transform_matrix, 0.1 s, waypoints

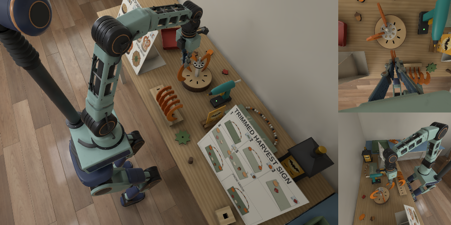R 498 136 216, -1 0 -100, 23 -97 0, 5. Base. Camera 89 -495 1061, 22 43 -87, 89 -45 0
matrix: 0.973 0.229 -0.012 0.498 0.229 -0.973 0.002 0.136 -0.011 -0.004 -1.000 0.216; gripper: 0.005
base: 0.000 0.000 0.000

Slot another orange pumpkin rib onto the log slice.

matrix: 0.964 0.267 -0.002 0.543 0.267 -0.964 -0.001 0.140 -0.002 0.001 -1.000 0.201; gripper: 0.000
